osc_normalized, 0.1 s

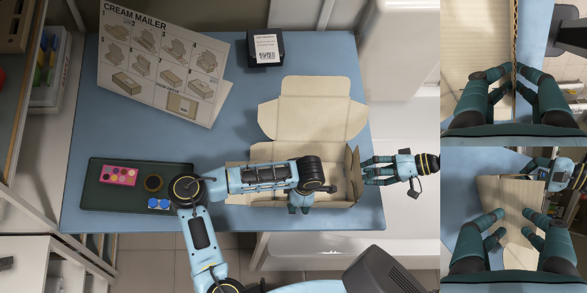R 461 -153 972, -2 86 -52, -1 52 86, 27, tips 19 -21 131, 19 21 131, -19 21 131, -19 -21 131. L 385 39 904, -5 0 -100, -100 -2 5, 0, tips 18 5 130, 19 -8 130, -19 -7 130, -19 5 130. Base. Camera -14 242 2159, 41 2 -91, 5 -100 0

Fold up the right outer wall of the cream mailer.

[0.000, 0.024, -0.022, -0.078, 0.003, -0.006, 0.50, 0.000, 0.000, 0.000, 0.000, 0.000, 0.000, 0.000, 0.000, 0.000, 0.000, 0.000, 0.000, 0.000, 0.000, 0.000, 0.000, 0.000, 0.000, 1.00, 0.000, 0.000, 0.000, 0.000, 0.000, 0.000, 0.000, 0.000, 0.000, 0.000, 0.000, 0.000, 0.000, 0.000, 0.000]
